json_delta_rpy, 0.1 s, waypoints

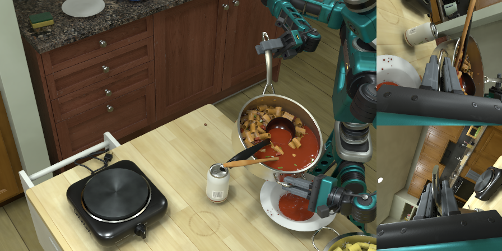R 368 84 357, 73 65 21, 51 -31 -81, 14. L 260 447 165, 90 -41 -18, -6 -51 86, 12. Camera 417 1428 1241, 9 -73 -67, -99 -15 2

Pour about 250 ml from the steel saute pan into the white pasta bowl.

{"right": {"position": {"x": -1.8, "y": 0.4, "z": 4.4}, "rotation": {"roll": 1.3, "pitch": -0.3, "yaw": 0.5}, "grip": 0.00}, "left": {"position": {"x": -0.5, "y": -3.9, "z": 6.4}, "rotation": {"roll": -0.3, "pitch": -0.3, "yaw": -0.6}, "grip": 0.00}}
